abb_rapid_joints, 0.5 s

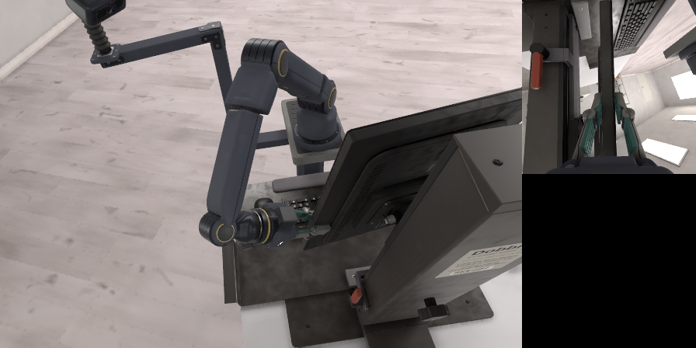R joints 34 40 5 89 32 99 -129, 455 -64 323, -28 80 -53, -95 -15 27, 19. Camera 881 -149 959, -67 -2 -74, 9 99 -11
MoveAbsJ [34.3,39.8,4.6,89.1,31.8,99.0,-129.5], vmax, fine, tool0;
g_MoveTo 18.8;

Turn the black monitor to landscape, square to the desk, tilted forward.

MoveAbsJ [27.3,26.9,2.2,86.0,21.7,97.4,-117.7], vmax, fine, tool0;
g_MoveTo 0.5;
